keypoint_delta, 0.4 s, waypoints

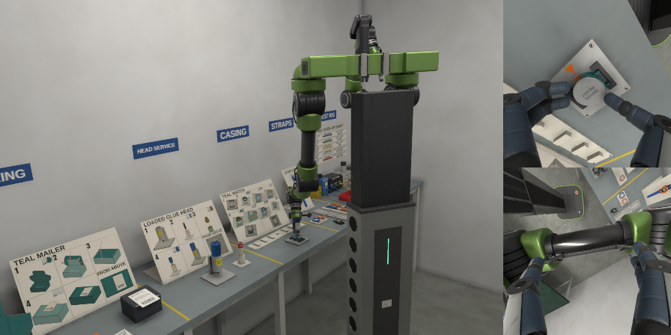R 595 21 1872, 0 100 0, -24 0 97, 126, tips 0 -75 146, 12 74 147, -12 74 147. L 202 840 1900, 0 100 -1, -4 -1 -100, 44, tips 0 31 130, 12 -30 131, -12 -30 131. Base. Camera 1673, -1 23 97, 100 6 0

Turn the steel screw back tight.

R499500500 L496500499557499519450499482t500500500i500501500m500501500 B500500500
